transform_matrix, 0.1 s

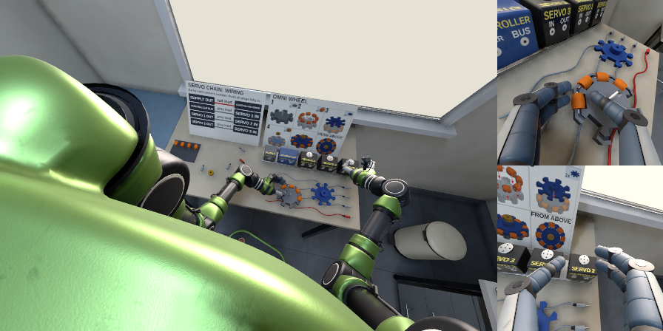R 658 -177 197, 82 21 -53, 41 -87 28, 43, tips 0 -30 145, 12 29 147, -12 29 147. L 460 50 35, 61 -57 -54, -61 -78 14, 26, tips 0 22 145, 12 -21 146, -12 -22 147. Base. Camera 87 32 939, 38 23 -90, 52 -85 0
right matrix: 0.401 0.413 0.818 0.658 0.453 -0.865 0.215 -0.177 0.796 0.284 -0.534 0.197; gripper: 0.043; thumb: 0.000 -0.030 0.145; index: 0.012 0.029 0.147; middle: -0.012 0.029 0.147
left matrix: 0.500 -0.612 0.613 0.460 -0.249 -0.780 -0.575 0.050 0.829 0.135 -0.542 0.035; gripper: 0.026; thumb: 0.000 0.022 0.145; index: 0.012 -0.021 0.146; middle: -0.012 -0.022 0.147
base: 0.000 0.000 0.000

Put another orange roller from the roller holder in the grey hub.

right matrix: 0.401 0.412 0.818 0.657 0.453 -0.865 0.214 -0.177 0.796 0.285 -0.534 0.197
left matrix: 0.505 -0.585 0.635 0.459 -0.251 -0.803 -0.540 0.062 0.826 0.113 -0.552 0.063; thumb: 0.000 0.022 0.146; index: 0.012 -0.021 0.147; middle: -0.012 -0.021 0.147
